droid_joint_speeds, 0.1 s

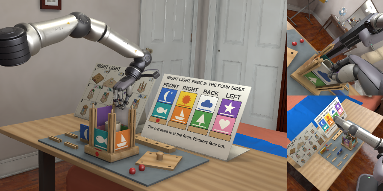R joints 108 14 -38 55 27 -99 167, 439 -379 184, -2 2 -100, -86 51 3, 0, tips 13 32 105, 20 44 106, 6 45 105, -8 35 48. Torso joints 823. Base. Camera -966 -888 526, 94 29 -20, 30 -95 4

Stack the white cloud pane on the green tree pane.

[0.01, -0.01, 0.00, 0.03, 0.00, 0.02, 0.00, 1.00, 0.000, 0.000, 0.000, 0.000, 0.000, 0.000, 0.000, 0.000, 0.000, 0.000, 0.000, 0.000, 0.000, 0.000, 0.000, 0.00]
